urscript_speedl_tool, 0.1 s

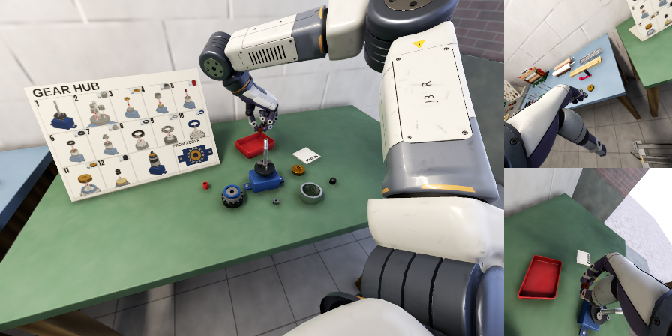R 25 300 535, -2 100 6, 97 0 25, 8, tips 14 33 124, 24 54 125, 7 58 125, -10 41 59, -22 41 54. L -596 202 -110, 0 100 0, 58 0 -81, 96, tips 15 12 123, 21 -106 124, 4 -106 125, -13 -107 122, -28 -104 102. Base. Head -36 41. Camera 1292, 0 65 76, 100 0 0

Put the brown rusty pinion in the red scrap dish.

speedl(in_tool([0.175, 0.033, 0.137, 0.02, -0.01, -0.53]), a=5) # right
rq_move(255) # right
set_thumb([0.000, 0.000, 0.000]) # right
set_index([0.000, 0.000, 0.000]) # right
set_middle([-0.008, 0.011, 0.003]) # right
set_ring([-0.009, 0.011, -0.009]) # right
set_little([0.000, 0.000, 0.000]) # right
speedl(in_tool([0.000, 0.000, 0.000, 0.00, 0.00, 0.00]), a=5) # left
rq_move(0) # left
set_thumb([0.000, 0.000, 0.000]) # left
set_index([0.000, 0.000, 0.000]) # left
set_middle([0.000, 0.000, 0.000]) # left
set_ring([0.000, 0.000, 0.000]) # left
set_little([0.000, 0.000, 0.000]) # left
set_base([0.000, 0.000, 0.00])
set_head([0.00, 0.00])
